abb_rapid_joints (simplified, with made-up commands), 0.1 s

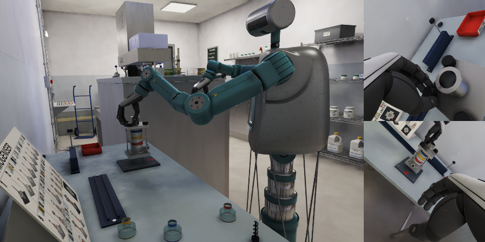R joints 96 55 -83 127 77 -63 31, 421 -128 258, 0 0 -100, 70 71 0, 38, tips 14 20 124, 24 73 125, 7 73 125. L joints 62 21 -32 78 17 -93 42, 641 259 208, 0 0 -100, -93 -37 0, 17, tips 16 -32 124, 24 -64 126, 6 -64 126. Torso joints 367. Base. Camera 90 1162 393, 32 -93 -18, -95 -32 -3
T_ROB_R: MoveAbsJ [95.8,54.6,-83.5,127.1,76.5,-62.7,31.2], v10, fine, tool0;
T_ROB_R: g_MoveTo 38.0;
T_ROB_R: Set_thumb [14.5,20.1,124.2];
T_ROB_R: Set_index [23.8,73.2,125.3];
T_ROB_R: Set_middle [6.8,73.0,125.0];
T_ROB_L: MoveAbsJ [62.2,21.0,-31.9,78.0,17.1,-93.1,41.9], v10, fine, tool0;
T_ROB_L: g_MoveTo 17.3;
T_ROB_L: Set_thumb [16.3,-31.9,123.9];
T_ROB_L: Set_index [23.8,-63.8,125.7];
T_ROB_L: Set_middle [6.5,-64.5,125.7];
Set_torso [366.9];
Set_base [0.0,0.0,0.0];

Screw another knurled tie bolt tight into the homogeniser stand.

T_ROB_R: MoveAbsJ [95.8,54.8,-83.5,127.2,76.6,-62.7,31.2], v10, fine, tool0;
T_ROB_R: Set_thumb [14.6,20.0,124.2];
T_ROB_L: MoveAbsJ [60.9,25.2,-29.7,79.2,29.9,-85.8,22.9], v200, fine, tool0;
T_ROB_L: g_MoveTo 0.0;
T_ROB_L: Set_thumb [18.9,-59.8,111.3];
T_ROB_L: Set_index [22.0,-48.3,119.7];
T_ROB_L: Set_middle [5.8,-47.2,117.9];
Set_base [0.1,0.1,0.0];
